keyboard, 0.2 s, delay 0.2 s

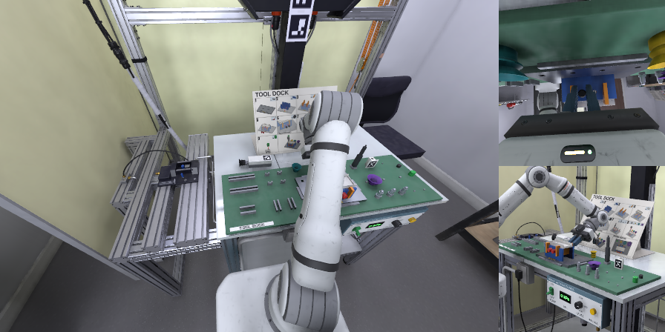R 291 501 475, 14 50 -85, 99 0 16, 15. Camera 562, 0 70 72, 100 0 0

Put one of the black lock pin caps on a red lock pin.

> d1 s4 x14
